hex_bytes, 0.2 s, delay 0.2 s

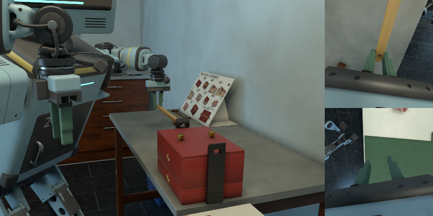R -197 187 583, 1 100 0, 59 -1 -81, 41. L -20 315 1449, 0 100 0, -96 0 -27, 17. Base. Camera 479, 0 22 98, 100 -1 0

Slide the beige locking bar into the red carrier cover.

800800800800800800A198228037FA800800800FFE800800800
